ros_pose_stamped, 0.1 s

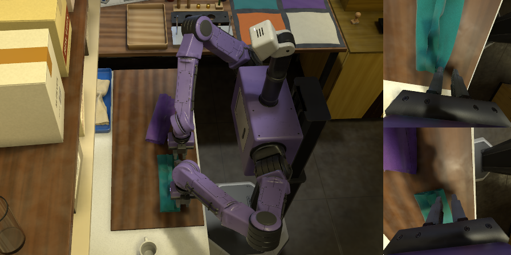R 354 31 36, 1 0 -100, -100 2 -1, 23. L 361 236 37, 1 -1 -100, -100 2 -1, 23. Base. Camera 494 979 1540, -11 -58 -81, -99 10 6
right_pose: {position: {x: 0.3545, y: 0.0315, z: 0.0364}, orientation: {x: -0.699, y: 0.715, z: -0.004, w: 0.004}}
right_gripper: {position: 0.0230}
left_pose: {position: {x: 0.3614, y: 0.2363, z: 0.0372}, orientation: {x: -0.701, y: 0.713, z: -0.006, w: 0.002}}
left_gripper: {position: 0.0230}
base: {forward: 0.0000, left: 0.0000, turn_left: 0.000}

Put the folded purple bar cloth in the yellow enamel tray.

right_pose: {position: {x: 0.3483, y: 0.0239, z: 0.0592}, orientation: {x: -0.699, y: 0.716, z: 0.001, w: 0.000}}
right_gripper: {position: 0.0238}
left_pose: {position: {x: 0.3547, y: 0.2438, z: 0.0593}, orientation: {x: -0.701, y: 0.713, z: -0.001, w: -0.001}}
